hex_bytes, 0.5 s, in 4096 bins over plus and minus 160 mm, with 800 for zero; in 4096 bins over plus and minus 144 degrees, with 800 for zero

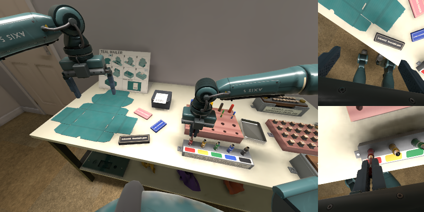R 142 399 304, 0 100 0, 98 0 -21, 6. L -226 232 357, 0 100 0, 98 0 19, 110. Base. Camera 513, 0 64 77, 100 0 0

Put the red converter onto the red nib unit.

7FD801887800800800FF9800800800800800800000800800800
